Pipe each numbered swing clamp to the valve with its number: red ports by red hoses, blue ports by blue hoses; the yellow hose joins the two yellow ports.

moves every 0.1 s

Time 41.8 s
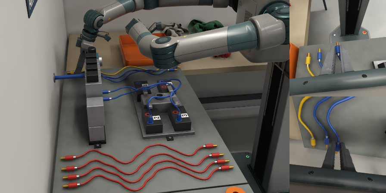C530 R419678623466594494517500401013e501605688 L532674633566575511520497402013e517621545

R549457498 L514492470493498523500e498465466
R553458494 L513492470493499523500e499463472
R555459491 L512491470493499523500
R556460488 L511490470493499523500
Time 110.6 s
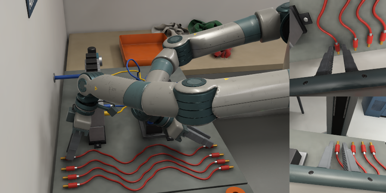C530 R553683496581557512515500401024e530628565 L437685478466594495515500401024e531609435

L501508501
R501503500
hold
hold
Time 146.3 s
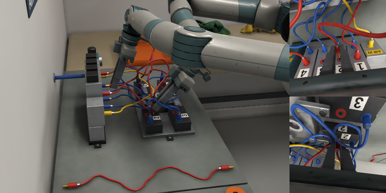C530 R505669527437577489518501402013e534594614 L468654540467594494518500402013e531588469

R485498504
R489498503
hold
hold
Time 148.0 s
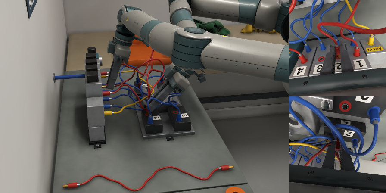C530 R501669527435575488518501402013e535595616 L465654539470595496517501401013e531589470

R499507504 L495499499
hold
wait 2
R499508504
R499511504
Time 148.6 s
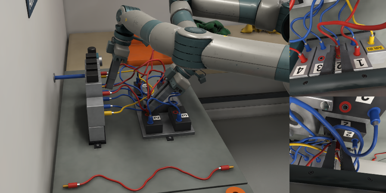C530 R501669527434574488518501402013e535595616 L464654539471595495517500401013e531589471

R499512504
R499514504
hold
hold
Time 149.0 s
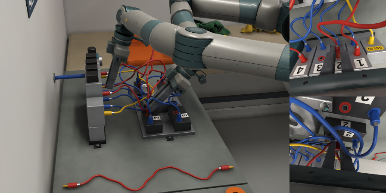C530 R501670527433573488518501402013e534596615 L464654539470595496517501401013e531589471

hold
hold
R499503504
R500491504
R504479502501501498500
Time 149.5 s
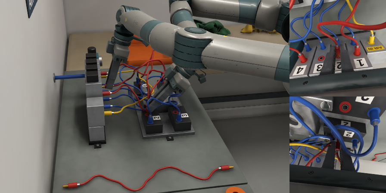C530 R501669528435575489518501402013e534595615 L464654539471596495517500401013e531589471

R510469499 L498499498
R522467490
R529475485e494480481
R531489483
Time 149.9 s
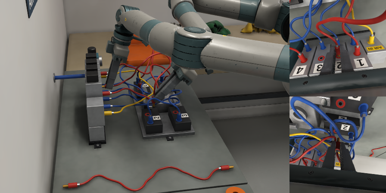C530 R507659525434575490517501402013e534588613 L464654539471596495517500401013e531589471

R527504486
R517517491
R506524497
R499524501
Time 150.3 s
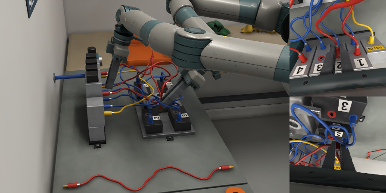C530 R512664523434575490517502401013e531591607 L464654539471596495517500401013e531589471

R495520503
R491513504
R487507506
R481502508
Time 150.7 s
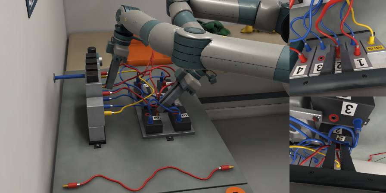C530 R509669525435575490517502402013e532594609 L464654539471596495517500401013e531589471

R477500511
R475500512
R477500511
hold
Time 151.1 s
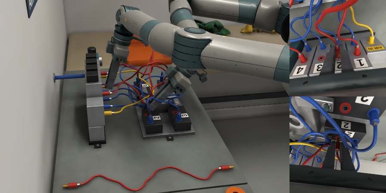C530 R502669528435575490517502402013e534594615 L464654539471596495517500401013e531589471

R495500502
R501501499
R502503498
R501505498
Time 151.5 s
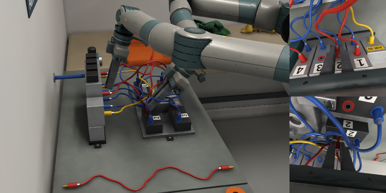C530 R500669529434574490517502401013e535594615 L464654539471596495517500401013e531589471

R501507499
R501508499
hold
hold
R502502498
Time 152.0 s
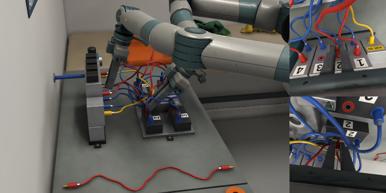C530 R500669529433574490517502401013e534595615 L464654539471595495517500401013e531589471

R503497497
R504495497
R503494497
R501496498
